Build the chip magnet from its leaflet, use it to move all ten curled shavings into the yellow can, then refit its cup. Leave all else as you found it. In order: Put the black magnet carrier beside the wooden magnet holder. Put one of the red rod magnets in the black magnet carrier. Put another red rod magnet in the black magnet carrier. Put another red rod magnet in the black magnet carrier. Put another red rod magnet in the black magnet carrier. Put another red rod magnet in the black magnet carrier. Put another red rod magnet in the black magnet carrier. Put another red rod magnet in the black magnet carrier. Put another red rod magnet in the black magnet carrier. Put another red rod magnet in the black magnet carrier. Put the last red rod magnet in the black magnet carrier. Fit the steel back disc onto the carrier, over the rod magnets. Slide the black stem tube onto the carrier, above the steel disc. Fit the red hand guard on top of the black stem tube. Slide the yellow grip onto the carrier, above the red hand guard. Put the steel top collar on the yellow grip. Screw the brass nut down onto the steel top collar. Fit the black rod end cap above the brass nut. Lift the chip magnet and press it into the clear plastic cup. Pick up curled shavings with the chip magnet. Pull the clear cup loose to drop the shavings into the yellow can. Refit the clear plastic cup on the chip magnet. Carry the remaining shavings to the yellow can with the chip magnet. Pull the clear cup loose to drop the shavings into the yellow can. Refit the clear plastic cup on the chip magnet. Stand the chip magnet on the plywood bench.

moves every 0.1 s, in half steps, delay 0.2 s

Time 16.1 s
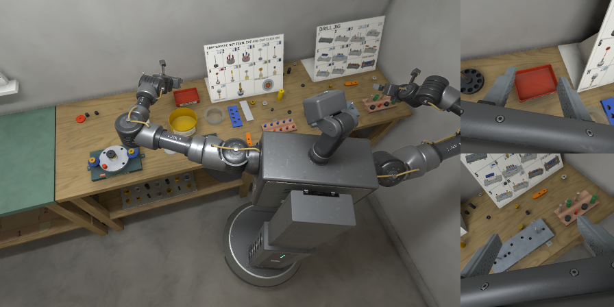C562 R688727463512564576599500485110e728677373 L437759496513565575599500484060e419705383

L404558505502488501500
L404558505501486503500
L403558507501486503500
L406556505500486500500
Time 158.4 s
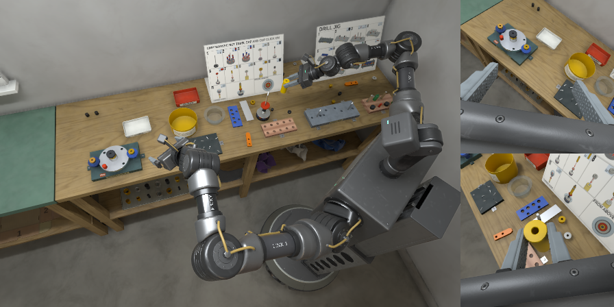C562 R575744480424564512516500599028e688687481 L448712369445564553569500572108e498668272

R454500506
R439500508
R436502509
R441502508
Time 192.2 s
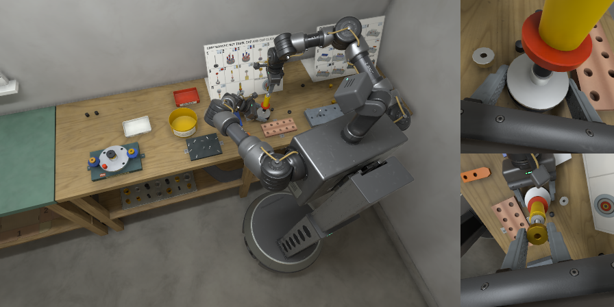C562 R559758483500600500489500599028e618670478 L561810483582557509511500401079e495729421

R503508499
R503506499
hold
R500502500
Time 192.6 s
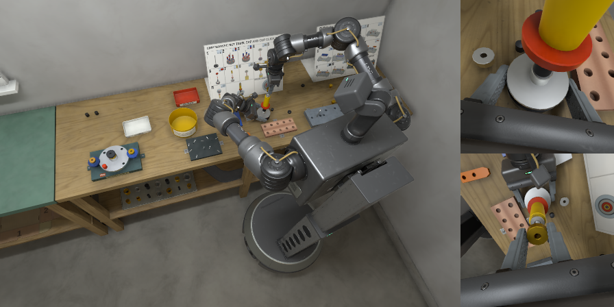C562 R559760483500600500489500599028e618671478 L561810483582557509511500401079e496729421

hold
hold
R501498498
R501504498
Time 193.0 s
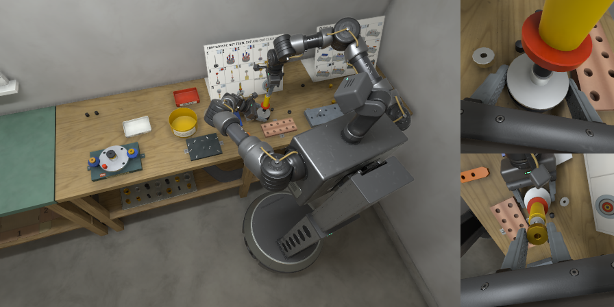C562 R559760483500600500489500599028e618672479 L561810483582557509511500401079e496729421

R501516498
R500522500
R500520500
R500512500
R501508498
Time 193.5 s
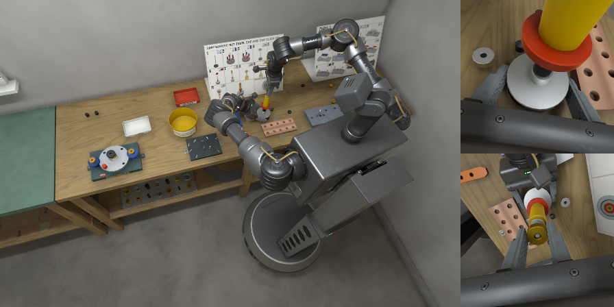C562 R559763483500600500489500599028e618674479 L561810483582557509511500401079e496729421

R501506498
hold
hold
R500502500500542500500
R500502500500584500500e499506502
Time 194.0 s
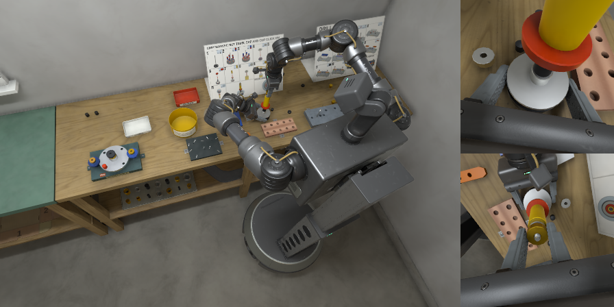C562 R559765483500600500489500599028e618675479 L561810483582557509511500401079e496729421

R501504498500614500500
R501504498500618500500e498502499
R501502498498618499500e500500500
R501504498498618499500e498500499
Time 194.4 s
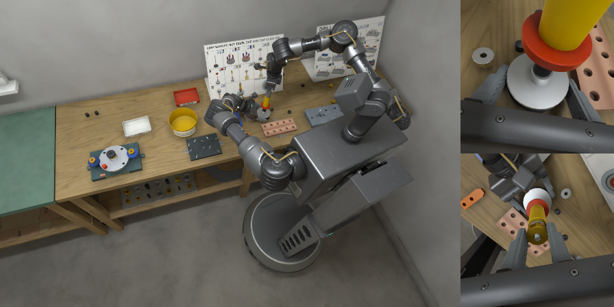C562 R559765483500600500532500595028e618676480 L561810483582557509511500401079e495729421

R501502498498618499500e499504502
R501502498498618499500e500502500
R501504498498616499500e500502500
R499502497498616499500e498502499
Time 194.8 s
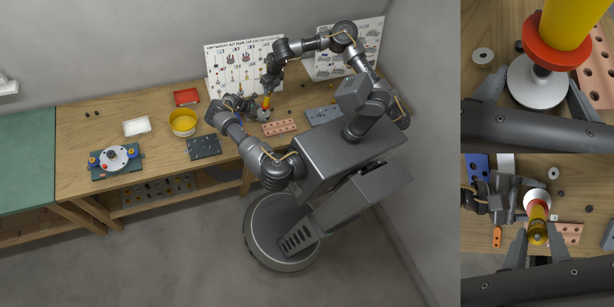C562 R559765483500600500589500546028e618676480 L561810483582557509511500401079e496729421

R499502497498616499500e499504502
R499504497498616499500e500500500
R499504497497616501500
R499502497497618501500e501504503
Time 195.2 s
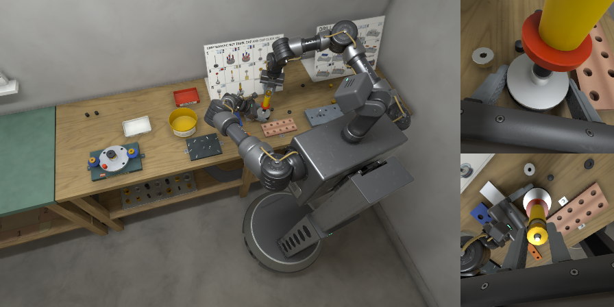C562 R559765483500600500596500472028e618676480 L561810483582557509511500401079e495729421

R499502497497618501500e501504503
R497502497497616501500e500498500
R497504497499616502500e501504503
R499504497499616502500e501504503
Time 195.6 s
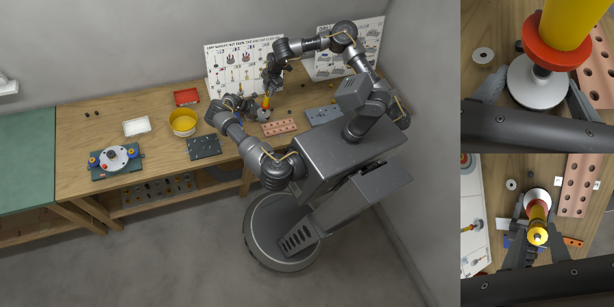C562 R559765483500600500549500413028e618676480 L561810483582557509511500401079e495729421

R498504499499616502500e503504503
R498504499497616501500
R498502499499616502500e503510505
R498502499499610502500e503506503
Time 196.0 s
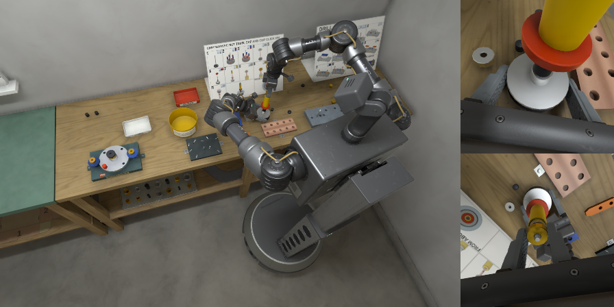C562 R559765482500600500476500403028e618676480 L561810483582557509511500401079e496729421

R498502499499576502500
hold
hold
hold
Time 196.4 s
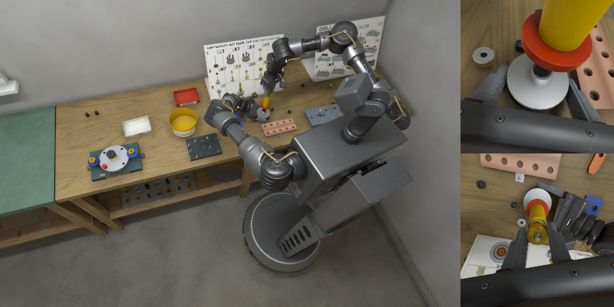C562 R559765482500600500420500440028e618677480 L561810483581557509511500401079e495729421

R500500500500500500500
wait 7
R500500500500500500510
R500500500500500500509
hold
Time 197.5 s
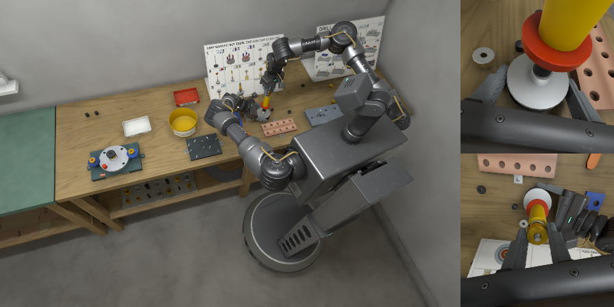C562 R559765482500600500418500443028e618677480 L561810483582557509511500401079e495729421

hold
hold
R501500498499472502500
R498500499499432502500
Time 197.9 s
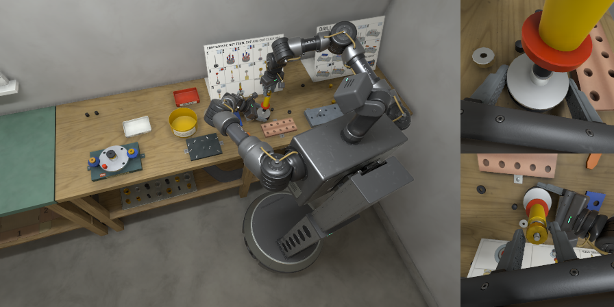C562 R559765483501600500418500443037e618677480 L561810483581557509511500401079e495729421

R498500499499398502500
R500500500502386501500e496472486
R501500498502384501500
R503500499500384500500
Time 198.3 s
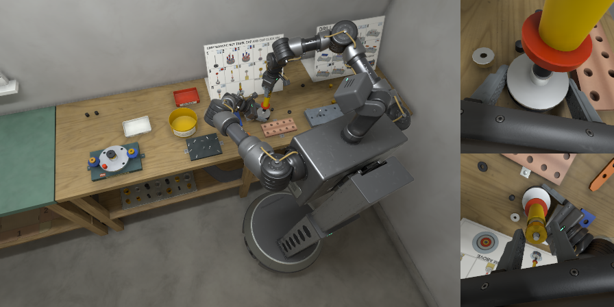C562 R559765483500600499452499412037e618676480 L561810483581557509511500401079e495729421

R500500500500382500500e492474485
R500500500500382500500
R500498500502384501500
R501498498500384500500e493474481
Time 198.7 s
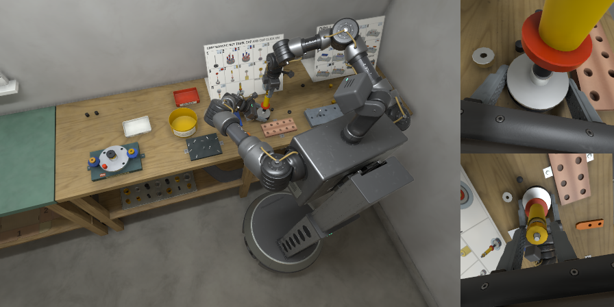C562 R559765483500600499526499404037e617671477 L561810483581557509511500401079e495729421

R501500498500384500500
R501500498500382500500e495486488
R500500500499384502500e501496498
R501498503499384502500e502498501
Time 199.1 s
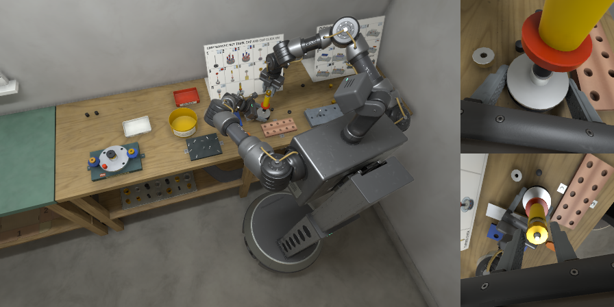C562 R559765482500600499586499449037e615666473 L561810483581557509511500401079e495729421

R502498501500384500500e501502503
R500498500502384501500
R499500497502384501500e500500500
R500500500502384501500e500500500
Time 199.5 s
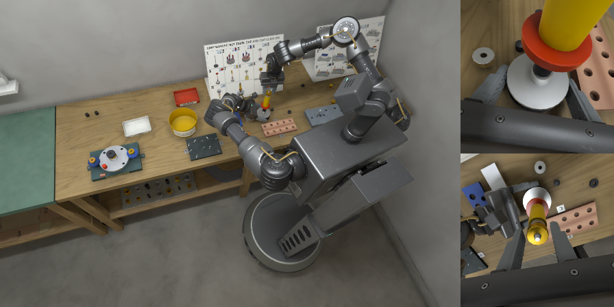C562 R559765482500600499597500523037e615665473 L561810483581557509511500401079e495729421

R501500498500384500500e502500501
R502500501500382500500e500500500
R500498500500382500500e500500500
R500500500500382500500e501502503
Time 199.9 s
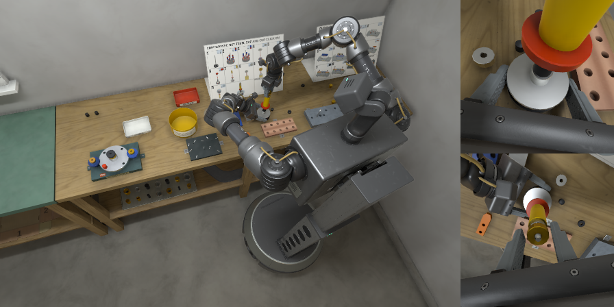C562 R559765483500600500555500584037e615665473 L561810483581557509511500401079e495729421

R500500500500384500500
R501500498500384500500e501498498
R501498498500384500500e502500501
R501500498500384500500
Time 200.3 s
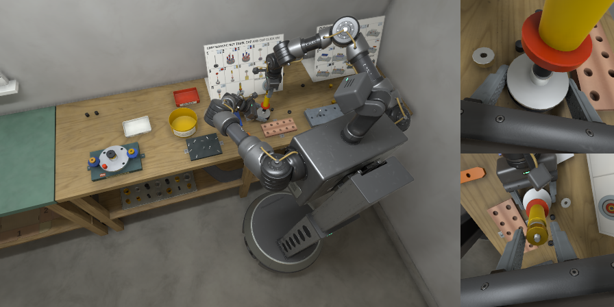C562 R559765483500600500481500598037e615665473 L561810483581557509511500401079e495729421

R500500500499382502500e501500503
R501500498500384500500
R501500498500384500500
R500498500502384501500
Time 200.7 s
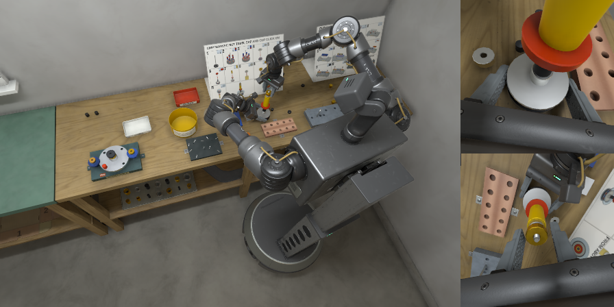C562 R559765483500600500418500557037e614664472 L561810483581557509511500401079e495729421

R501498498500410500500
R500498500500450500500
hold
R500500500500498500463
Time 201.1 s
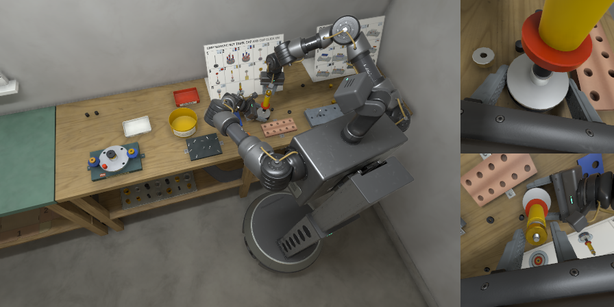C562 R559765482500600500400500494037e613661470 L561810483581557509511500401079e496729421

hold
hold
hold
hold
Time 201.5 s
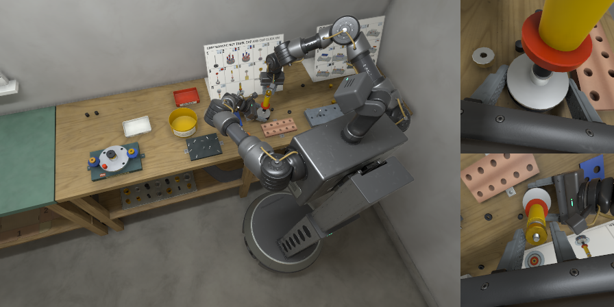C562 R559765483500600500400500491030e613661469 L561810483582557509511500401079e495729421

R500498500500530500500
R500498500500574500500
R500498500500610500500
R500500500500622500500
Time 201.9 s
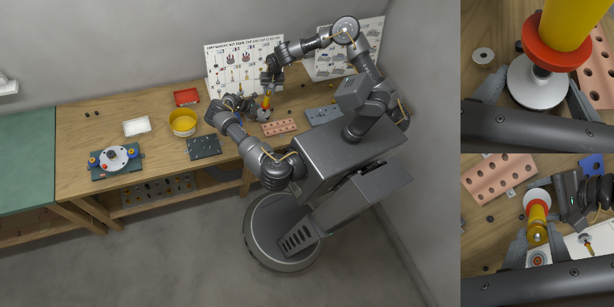C562 R559765483500600500400500502028e613661470 L561809483582557509511500401079e495729421

R501500498500624500500
R501500498500624500500
R501500498499626502500
R501500498499626502500
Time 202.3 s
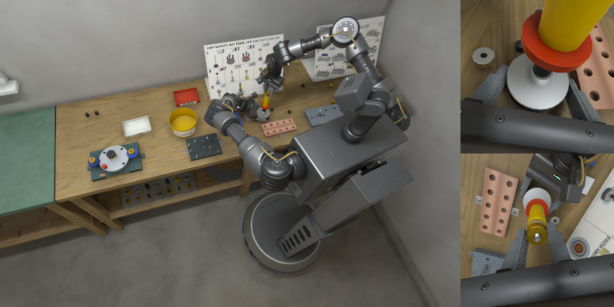C562 R559765483500600500432500573028e615666474 L561809483582557509511500401079e495729421

R501500498497626501500
R500498500498626499500
R501498498498624499500
R499500497500626500500
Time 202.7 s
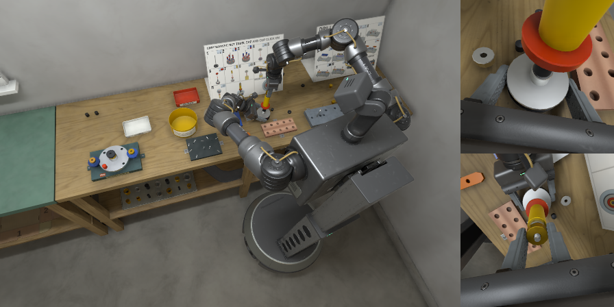C562 R559765483500600500508500600028e617672478 L561810483581557509511500401079e495729421

R501500498499626502500e504514508
R501500498497626501500e502500501
R501498498497626501500e503494499
R499500497500624500500
